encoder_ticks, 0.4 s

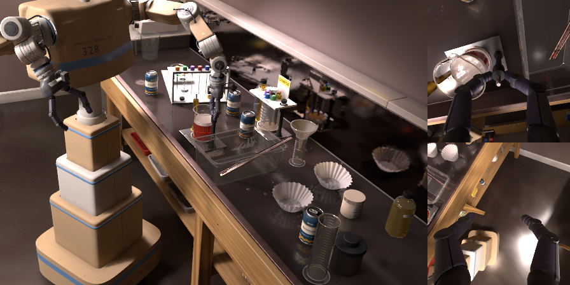R joints 104 80 -73 118 -83 4 -138, 415 -421 370, 54 17 -82, 3 -98 -18, 84, tips 0 -51 146, 0 50 146. L joints 98 6 -129 51 -63 30 -80, 511 217 167, 0 0 -100, 77 -64 0, 18, tips 0 17 146, 0 -17 146. Torso joints 632. Base. Camera 1450 -1269 1059, -46 73 -50, 82 56 7
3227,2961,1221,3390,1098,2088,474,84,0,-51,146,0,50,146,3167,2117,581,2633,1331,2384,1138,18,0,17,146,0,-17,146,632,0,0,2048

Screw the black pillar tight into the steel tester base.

3239,2954,1227,3385,1083,2095,476,84,0,-51,146,0,50,146,3179,2114,571,2630,1325,2400,1034,3,0,-13,129,0,24,120,625,0,0,2048
